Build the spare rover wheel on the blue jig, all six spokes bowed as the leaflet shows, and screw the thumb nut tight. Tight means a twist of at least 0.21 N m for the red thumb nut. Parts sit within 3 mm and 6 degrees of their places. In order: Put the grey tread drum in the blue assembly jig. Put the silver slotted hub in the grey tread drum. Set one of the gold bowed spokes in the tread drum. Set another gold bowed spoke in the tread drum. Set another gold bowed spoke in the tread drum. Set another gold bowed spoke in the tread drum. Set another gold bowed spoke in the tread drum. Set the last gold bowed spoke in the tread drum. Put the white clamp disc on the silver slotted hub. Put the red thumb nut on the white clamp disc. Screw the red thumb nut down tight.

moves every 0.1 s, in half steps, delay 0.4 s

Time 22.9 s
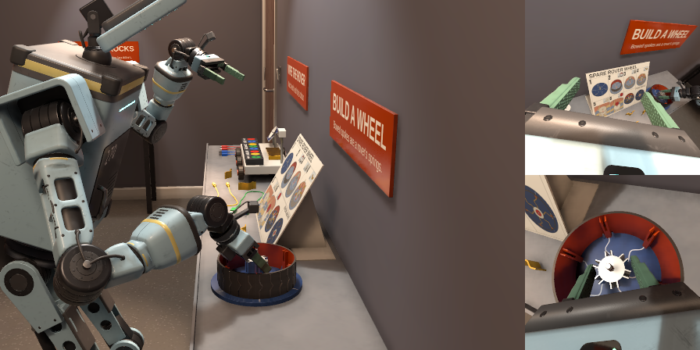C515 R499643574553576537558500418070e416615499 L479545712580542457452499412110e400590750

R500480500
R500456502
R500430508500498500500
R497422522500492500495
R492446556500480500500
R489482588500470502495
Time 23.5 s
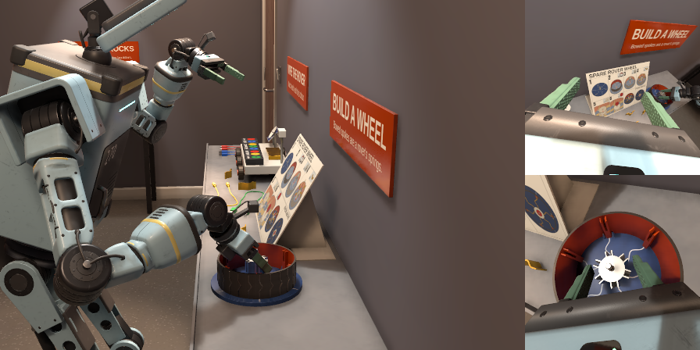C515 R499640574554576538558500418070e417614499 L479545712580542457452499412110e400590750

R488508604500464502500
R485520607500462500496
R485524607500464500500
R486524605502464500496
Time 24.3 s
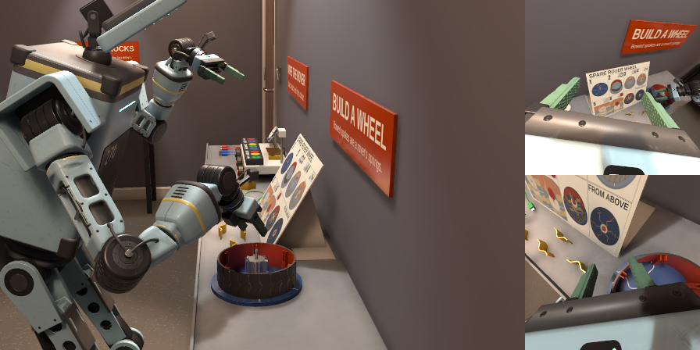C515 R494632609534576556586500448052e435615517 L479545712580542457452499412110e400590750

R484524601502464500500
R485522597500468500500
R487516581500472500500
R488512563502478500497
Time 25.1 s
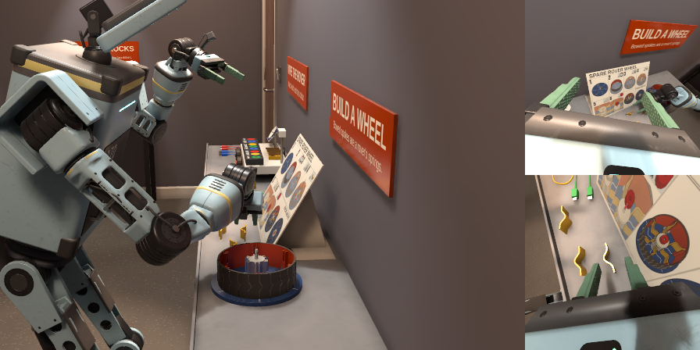C515 R487641649503576565600500496040e448613547 L479545712580542457452499412110e400590750

hold
hold
hold
R494514501500498500493
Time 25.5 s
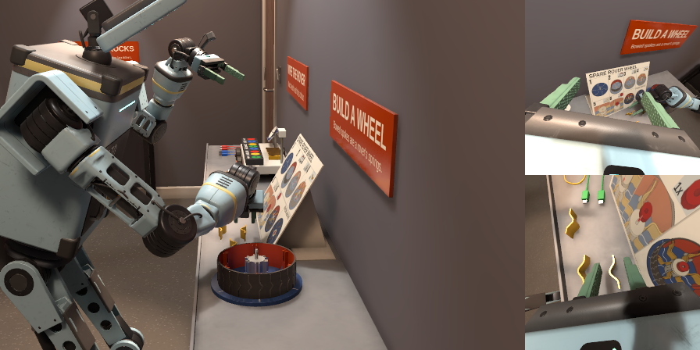C515 R487642653500576565600500500040e449612550 L479545712580542457452499412110e400590750

R490530500500498500490
R494538501
R498534500
R500528500
R500520500
R500510500
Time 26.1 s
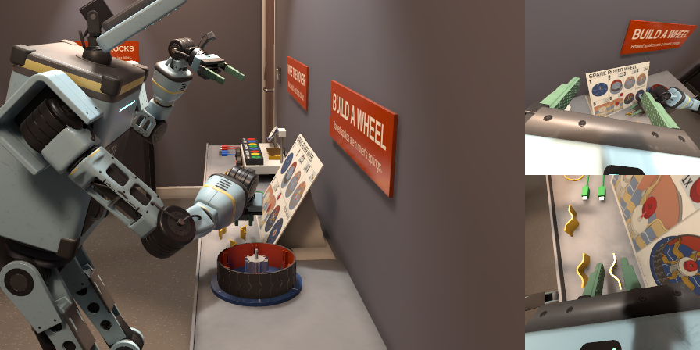C515 R485646653499576565600500501030e447613550 L479545712580542457452499412110e400590750

R500504500
hold
R500500500500500500470
hold
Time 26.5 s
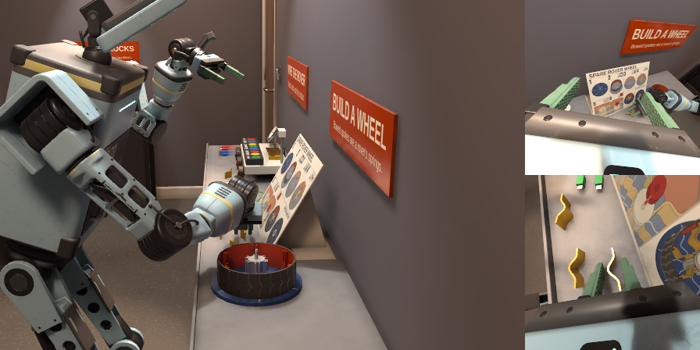C515 R485651653499576565600500501030e446614551 L479545712580542457452499412110e400590750

hold
hold
hold
hold
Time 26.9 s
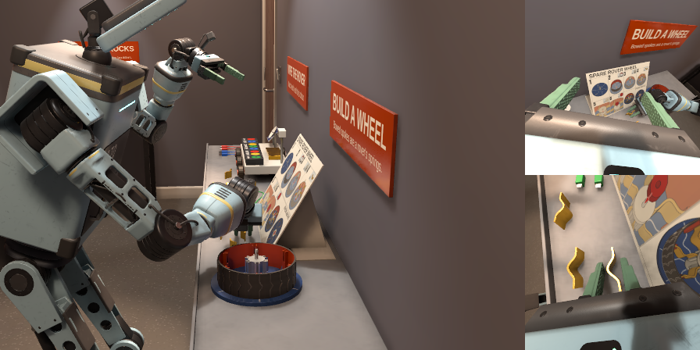C515 R485652653499576565600500501014e446615551 L479545712580542457452499412110e400590750

R500478498 L503518513499494504496
R504458493500502500500 L506540528500488508489
R511454470500512500500 L508564541500482510500
R518458443500524500500 L511580552501476515493
R525464423500532500500e484508439 L512590558501474516500
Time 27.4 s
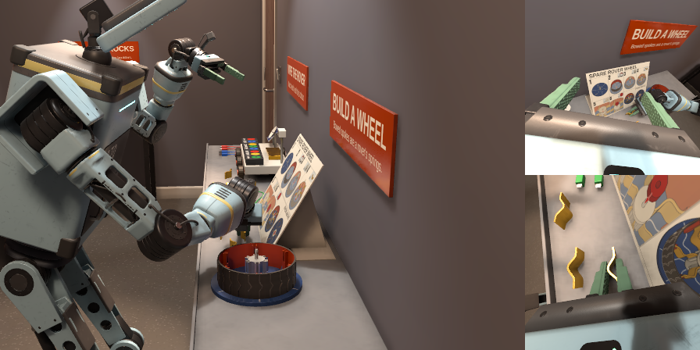C515 R485650653499576565600500501014e447614550 L479547713580543458454499411106e400591750

R528468416500534500500e479508438 L511592562501472516492
R529474412500534500500e479506438 L513594564501472516500
R529472412500536500500 L513594564500472518492
R529474412500536500500 L511596562500472518500
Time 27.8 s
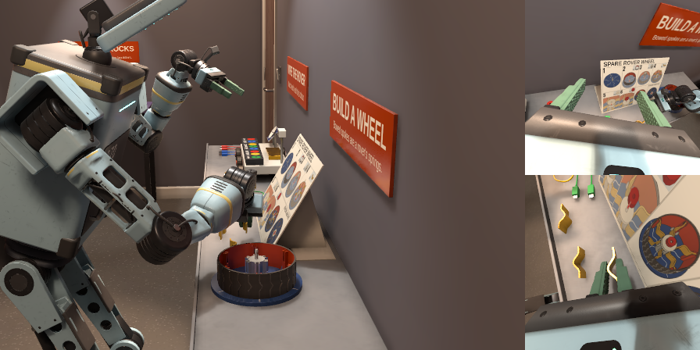C515 R489640642510576564599500485014e446614541 L481563723581551471469495405092e395600745

R529472412500536500500 L511594562501472516493
R530474410500536500500 L511596562501472516500
R530472410500536500500 L511594564501472516492
R530472410500536500500 L509594563500472518500
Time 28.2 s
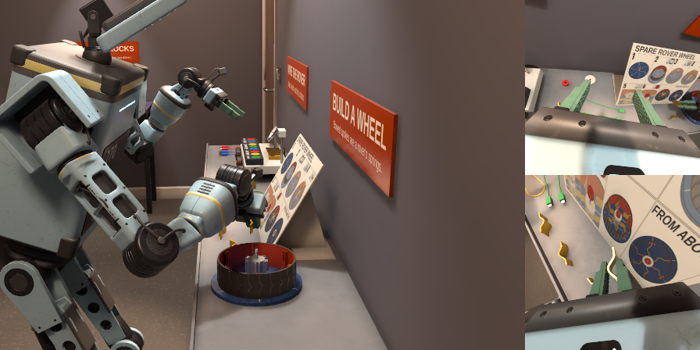C515 R497634620528576559590500456014e441615527 L483587739577563489493492401070e388607740

R530472410500536500500 L509594561500472518492
R527474414500534500500 L509594561501470516500
R524482417500532500500 L509594561501470516493e512510490
R520504437500526500500 L510592559501472516500e520510492
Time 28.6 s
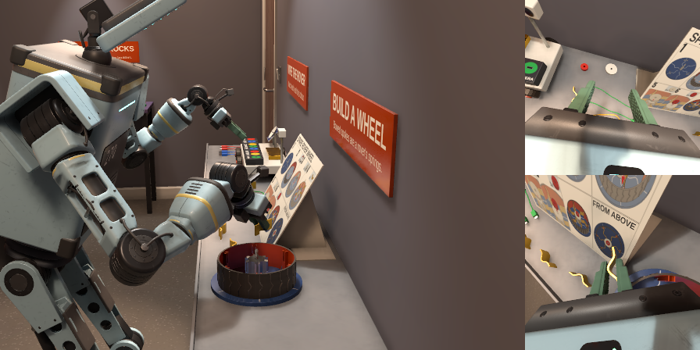C515 R503628603541576551577501436014e437613516 L485605751570571503512492401061e384610737

R513526458498516500500 L510588557501474516496e524506495
R506532481500508500500 L507576551501478515500e525504497
R504524493 L506558540502482511500
L505540526501486506500
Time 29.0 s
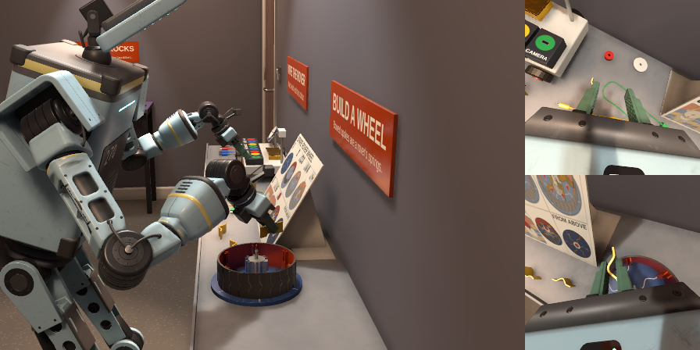C515 R508625586552575540560501420014e433612509 L487626764558580517533496406046e386611735

R500504500 L503522515499492504500
L500510508
L499502504500498500497
L500500500500500500497
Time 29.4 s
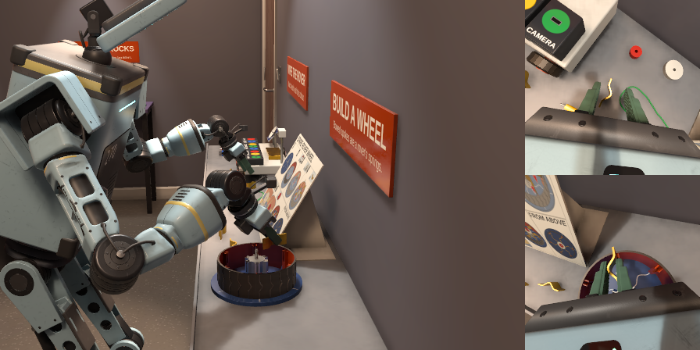C515 R509631583553575539557502418014e430613508 L488640773548584525546500411042e391612735

hold
hold
hold
hold
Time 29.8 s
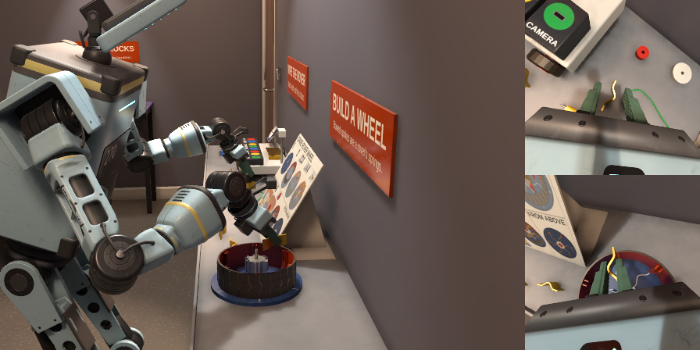C515 R509631583553575539557501418014e430613508 L488641774547585525548500412039e391612735

R498502500
R498506500498496502500
R500510498498494502500
R502512500
R502512502
R502512502
R504510501
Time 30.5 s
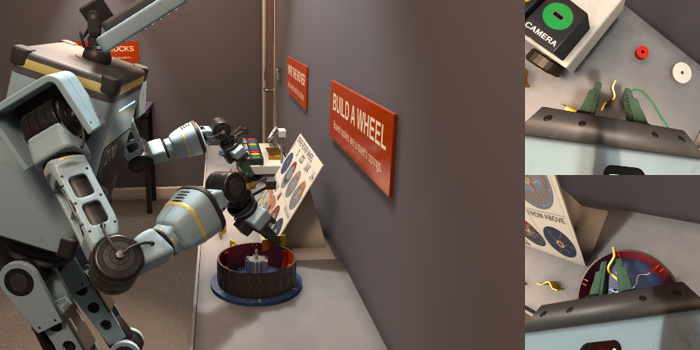C515 R509631583552576539559501419014e430613507 L488641774547585525547500412039e391612735

R502510500
R500510500
R500512500
R500510500
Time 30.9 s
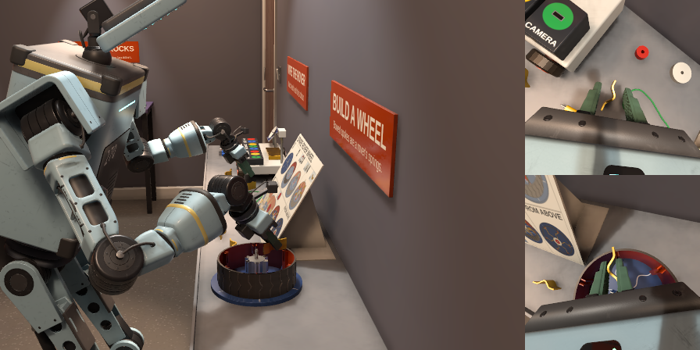C515 R509634583551576539560501420014e430613508 L488641774547585525547500412039e391612735

R500510500
R500512500
R500512500
R500510500
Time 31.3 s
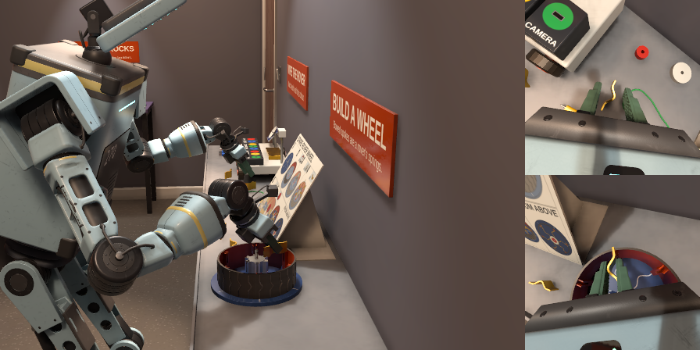C515 R510636584552576539560501420014e429614508 L488641774547585525547500412039e391612735

R500510500
R500510500
R500510500
R500510500
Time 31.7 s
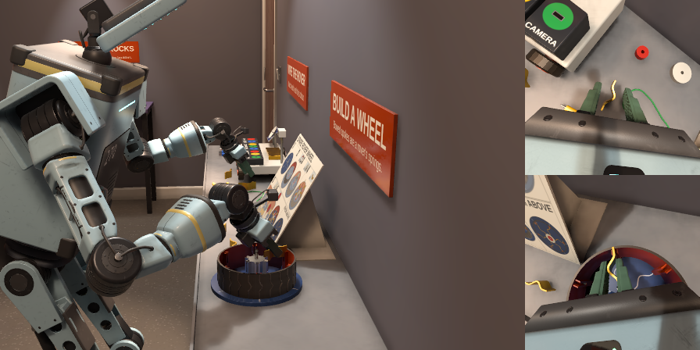C515 R510639584552576539560501420014e428615508 L488641774547585525547500412039e391612735

R500510500
R500508500
R498506500
hold
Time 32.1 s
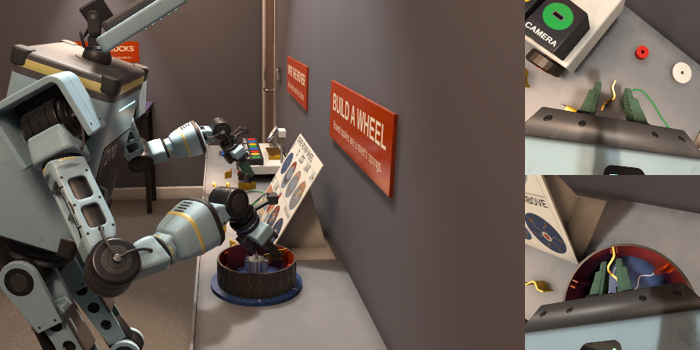C515 R510641584552576539560501420014e427615508 L488641774547585525547500412039e391612735

hold
hold
hold
R500500500500500500500
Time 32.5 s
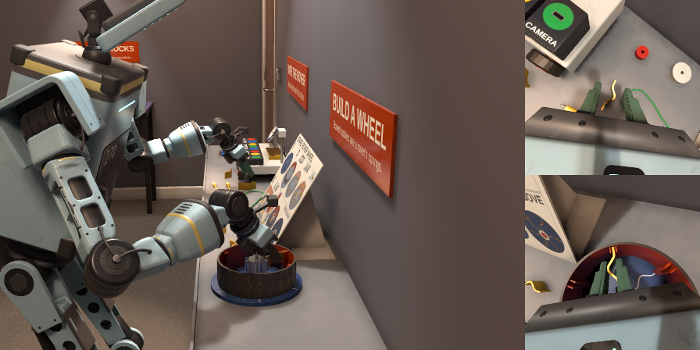C515 R510642584552576539560501420014e427615508 L488641774547585525547500412039e391612735

hold
hold
hold
R500500500500500500511
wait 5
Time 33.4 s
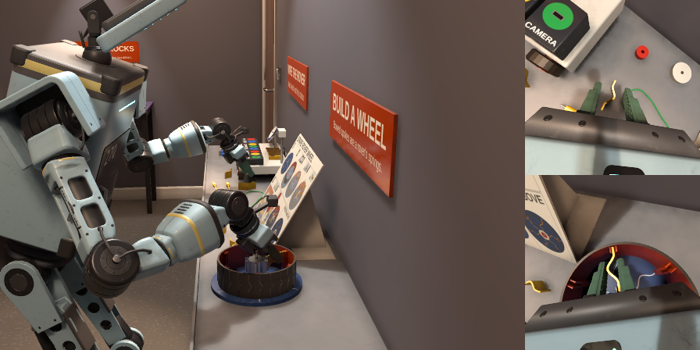C515 R510642584552576539560501420025e427615508 L488641774547585525547500412039e391612735

R500484500 L499516496502498500495
R498464498 L500534492502498500492
R497444487 L499544494
R494434470502500500504 L498544498
R488448442502498498500 L498536500
R481468418502498498503 L500524500500500500469
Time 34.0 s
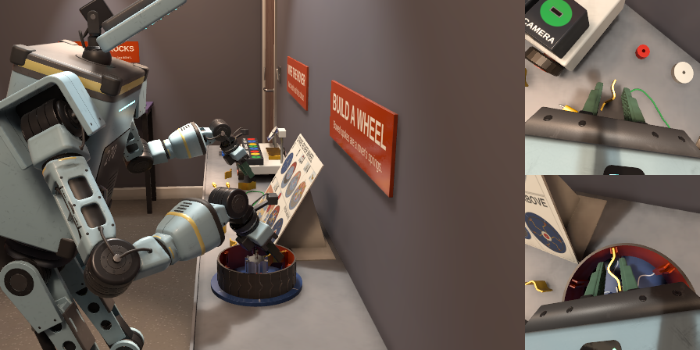C515 R509637583552576539560501420025e428615508 L488646773546585526548501412031e391613733

R477478407503498497500
R477478405503496497503 L500504500
R477480405503496497500 L500502500
R479478408503498497503
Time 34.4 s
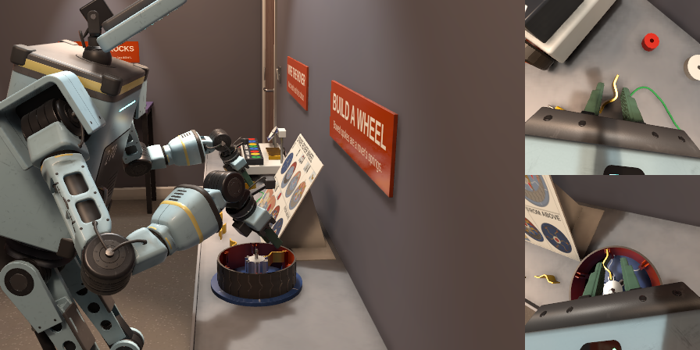C515 R507628571552575540560501420032e425608498 L487652773546585526548501412017e390615731

R478480411501498496500
R481480416501496496500
R485484429
R489488445502498498500
